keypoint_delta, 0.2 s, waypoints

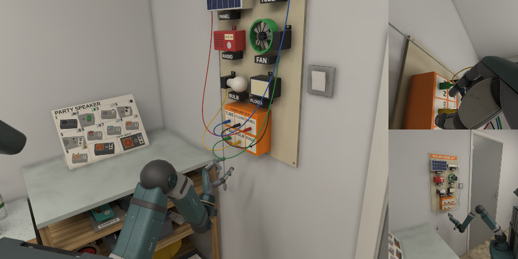R 82 549 1034, 83 -46 31, -55 -58 61, 20, tips 15 22 125, 15 71 125, 6 43 74. Base. Camera 1454, -3 36 93, 100 7 0

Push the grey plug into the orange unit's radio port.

R503513486508554526509542530t500500500i500500500m500500500 B500500500
